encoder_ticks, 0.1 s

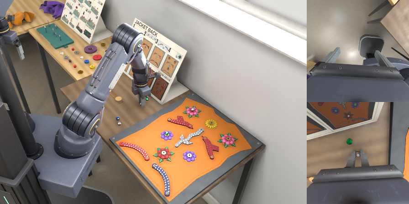R joints 8 38 -8 103 -26 36 50, 453 -302 16, 0 -1 -100, -69 -72 0, 16. L joints -22 -4 -24 110 -23 74 5, 340 300 259, 0 0 -100, 0 -100 0, 110. Torso joints 502. Base. Camera -644 -695 1086, 71 21 -68, 29 -96 0
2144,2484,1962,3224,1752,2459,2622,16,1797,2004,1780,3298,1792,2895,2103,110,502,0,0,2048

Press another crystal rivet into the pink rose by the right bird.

2144,2484,1962,3224,1752,2459,2622,0,1797,2004,1780,3298,1792,2895,2103,110,502,0,0,2048
